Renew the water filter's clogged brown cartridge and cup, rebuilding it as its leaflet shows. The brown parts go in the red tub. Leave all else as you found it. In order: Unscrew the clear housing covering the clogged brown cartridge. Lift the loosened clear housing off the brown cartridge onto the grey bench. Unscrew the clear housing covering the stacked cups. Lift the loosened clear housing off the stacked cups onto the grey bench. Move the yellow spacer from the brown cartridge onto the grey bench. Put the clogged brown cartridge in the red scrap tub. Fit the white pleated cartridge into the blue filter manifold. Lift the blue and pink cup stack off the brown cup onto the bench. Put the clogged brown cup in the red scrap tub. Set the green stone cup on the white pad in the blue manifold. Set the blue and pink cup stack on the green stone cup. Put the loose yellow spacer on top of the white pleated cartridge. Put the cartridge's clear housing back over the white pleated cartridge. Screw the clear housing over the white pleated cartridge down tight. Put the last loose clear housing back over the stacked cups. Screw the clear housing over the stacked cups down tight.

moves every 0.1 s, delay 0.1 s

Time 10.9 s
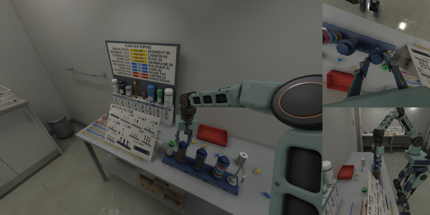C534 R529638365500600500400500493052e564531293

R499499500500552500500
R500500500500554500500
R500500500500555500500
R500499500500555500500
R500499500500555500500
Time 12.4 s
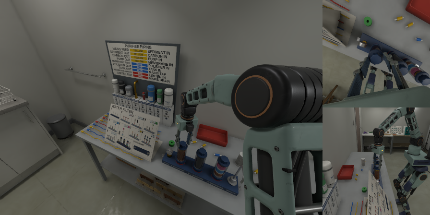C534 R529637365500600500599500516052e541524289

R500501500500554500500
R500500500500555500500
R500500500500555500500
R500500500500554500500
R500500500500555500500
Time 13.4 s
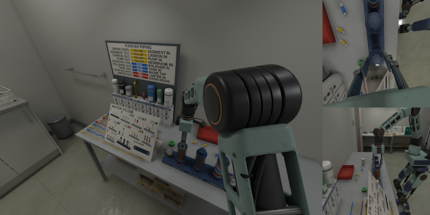C534 R529637365500600499466499406052e528525288

R500500500500555500500
R500500500500553500500e482504499
R500502500500549500500
R499504500500541499500
R500503500500524499500
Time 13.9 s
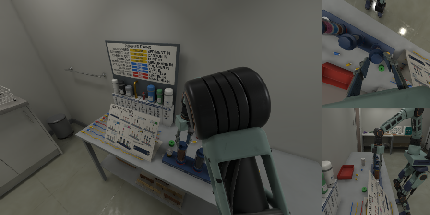C534 R529638365499600500403499478052e519526288

R500501500500509500500
hold
hold
R500500500500499500474
hold
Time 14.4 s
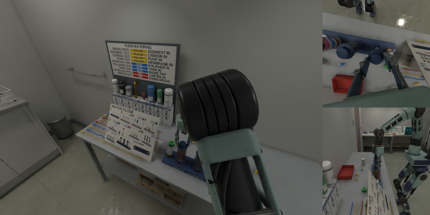C534 R529638365500600500400500500052e517527288

hold
hold
hold
hold
R500500500500491500500
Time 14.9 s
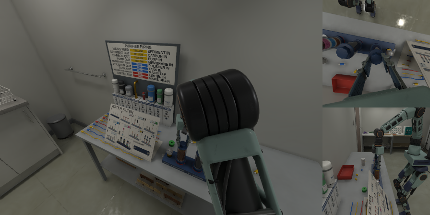C534 R529638365500600500400500499037e517527288

R500500500500474500500
R500500500500459500500
R500500500500451500500
R501500500500447500500
R501500500500445500500
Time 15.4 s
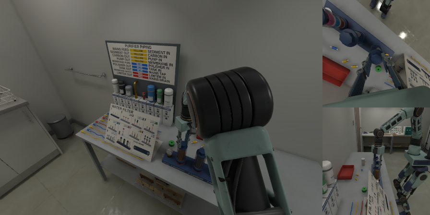C534 R529638365499600500415499447037e522526288

R501500500500445500500
R501500500500445500500
R501500500500445500500
R501500500501446500500
R501500500501446500500
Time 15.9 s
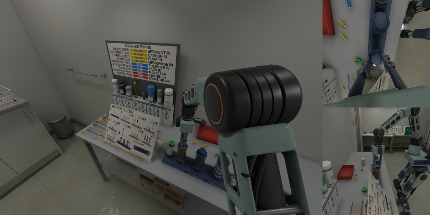C534 R529638365500600499503499400037e529525289

R501500501500444500500
R501500501500445500500
R501500501500445500500
R501500501500445500500
R501500501500445500500
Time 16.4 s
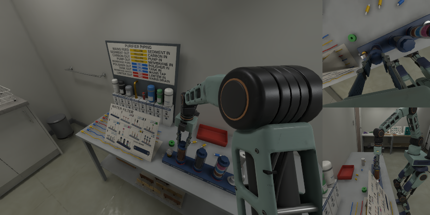C534 R529638365500600499587500451037e536524289

R501500501500445500500
R501500501500445500500
R501501501500445500500
R501501501500445500500
R501501501500445500500
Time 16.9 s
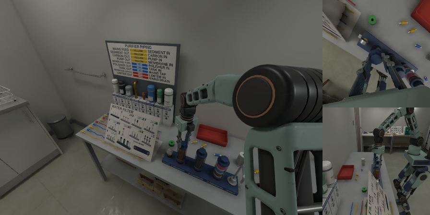C534 R529638365500600500586500551037e543524290

R501501501500445500500
R500501501500445500500
R500501501500446500500
R500501500500446500500
R501501500500445500500
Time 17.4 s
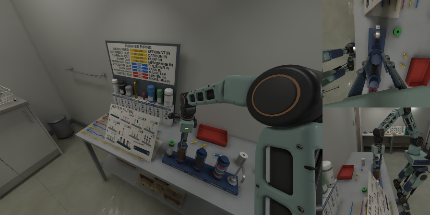C534 R529638365500600500500500600037e551526291

R501501500500445500500
R501501500500445500500
R501501500500445500500
R501501500499445500500
R501501500499449500500
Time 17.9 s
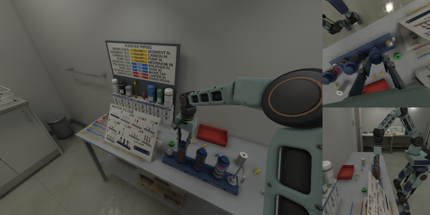C534 R529637365500600500413500549037e559528292

R501501500500454500500
R501501500500467500500
R501501500500485500500
hold
hold
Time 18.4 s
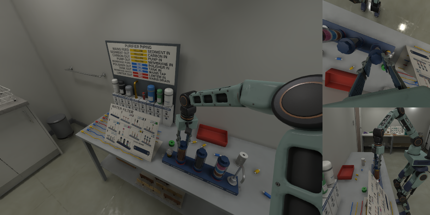C534 R529637365499600500402499482037e565531293

R501501500500501500515
hold
hold
R499501499500500500500
R500500499500503500500
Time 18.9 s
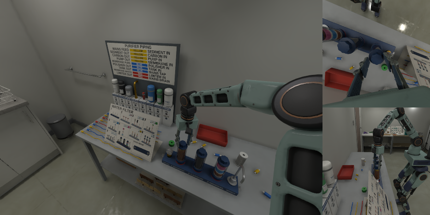C534 R529638365499600500402499482052e565531293

R500498500500517500500
R500497500500534500500
R499497500500546500500
R499498500500552500500
R500499501500555500500
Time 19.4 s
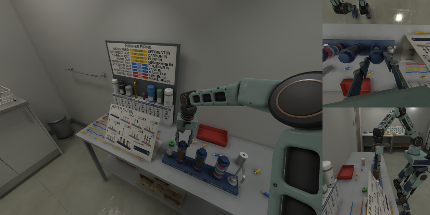C534 R529637365499600500404499526052e561529292

R500500500500555500500
R500500500500554500500
R500500500500555500500
R500500500500554500500
R500500500500554500500
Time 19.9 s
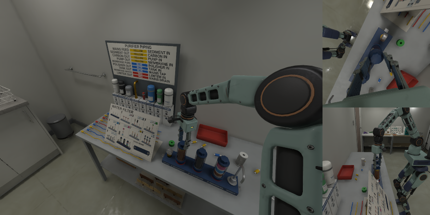C534 R529637365499600500475500597052e553526290

R500500500500554500500
R500500500500555500500
R500500500500555500500
R500499500500555500500
R500500500500554500500
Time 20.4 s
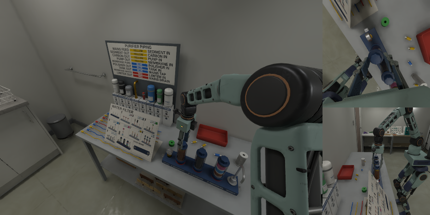C534 R529637365500600500570500571052e545524289

R500500500500554500500
R500500500500555500500
R500500500500555501500
R500500500500555501500
R500500500500555500500
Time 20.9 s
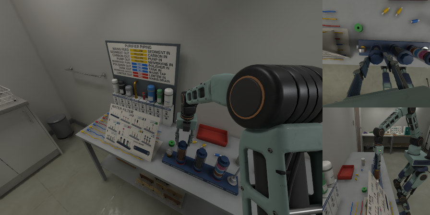C534 R529637365500600500597500475052e539524289

R499500500500554500500
R500500500500554500500
R500500500500555500500
R500500500500555500500
R500500500500555500500
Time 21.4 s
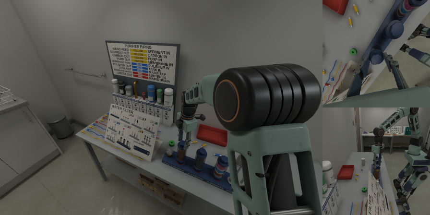C534 R529637365500600500528500404052e532524288

R500500500500555500500
R500500500500554500500
R500500500500554500500
R500500500500555500500
R499500500500553500500
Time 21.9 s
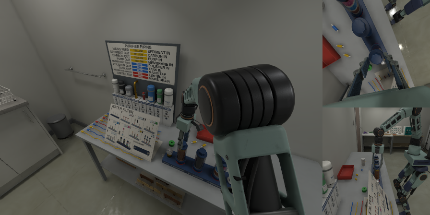C534 R529637365500600500431500428052e525525288

R499502500500548500500
R500504500500541500500e483506501
R500503500500524500500e486505501
R500501500500508500500
hold
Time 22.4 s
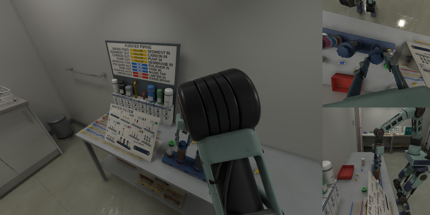C534 R529638365500600500400500499052e517527288

hold
R500500500500500500473
hold
hold
hold
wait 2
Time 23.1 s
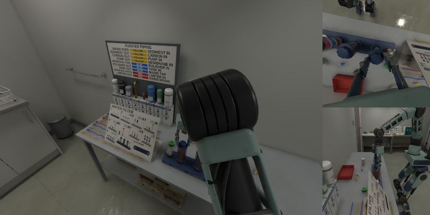C534 R529638365500600500400500500052e517527288

hold
hold
hold
hold
R500500500500497500500
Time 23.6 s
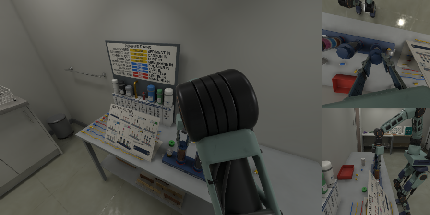C534 R529638365500600500400500500037e517527288

R500500500500482500500
R500500500500464500500
R500500500500452500500
R500500500500446500500
R501500500500444500500
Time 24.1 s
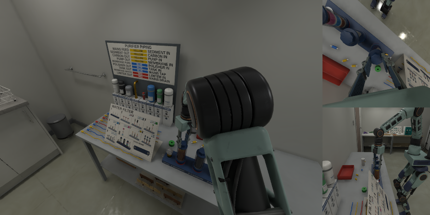C534 R529638365499600500416499445036e521526288

R501500500500443500500
R501500500500443500500
R501500500501443500500
R501500500501443500500
R501500500501443500500
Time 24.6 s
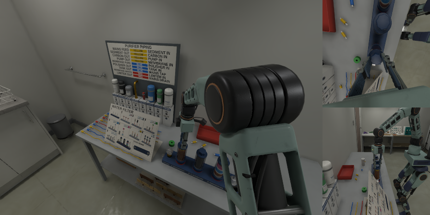C534 R529638365500600499509499400036e529524288

R501500501501443500500
R501500501500444500500
R501500501500443500500
R501500501500443500500
R501500501500443500500
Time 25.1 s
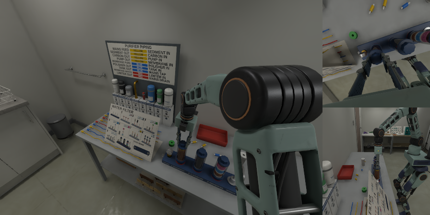C534 R529637365500600499592500461036e536524289

R501500501500443500500
R501500501500443500500
R501500501500443500500
R501500501500442500500
R501500501500443500500
